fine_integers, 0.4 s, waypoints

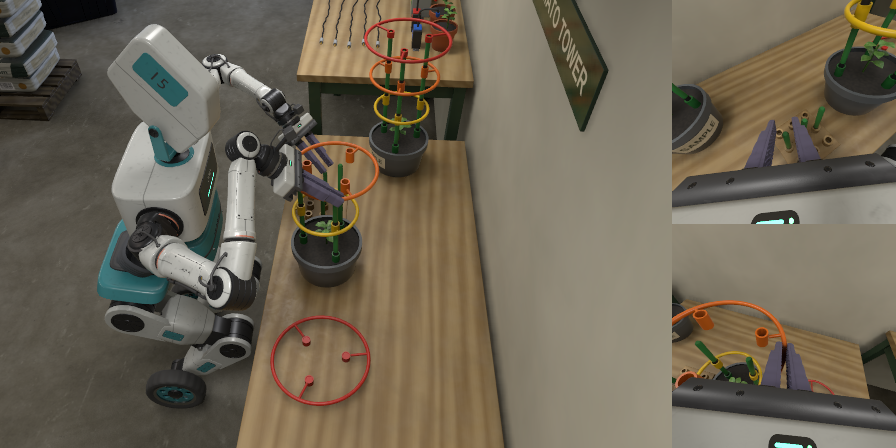R 494 -172 416, 78 5 -63, 7 -100 1, 9. L 452 240 159, 62 -39 -69, -53 -85 0, 30. Base. Camera 507 -1111 1333, -1 68 -73, 100 1 -1
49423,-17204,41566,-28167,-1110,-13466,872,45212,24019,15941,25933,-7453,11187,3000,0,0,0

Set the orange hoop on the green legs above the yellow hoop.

46884,-14848,41847,-28188,-1044,-13314,0,45213,24023,15921,25930,-7452,11184,3000,29,0,-2
